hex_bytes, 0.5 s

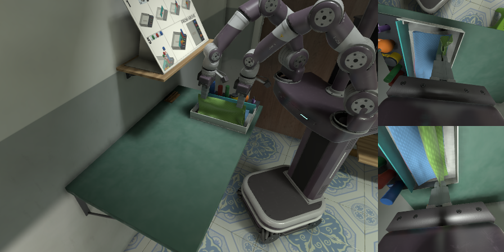R 67 584 943, -13 99 6, -46 0 -89, 2. L 230 583 859, -8 100 3, -47 -1 -88, 3. Base. Camera 704, -1 64 77, 100 1 0

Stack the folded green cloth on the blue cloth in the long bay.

82A6AD9387E67F7802FFF81D6AE9307E47F6801FFF800800800
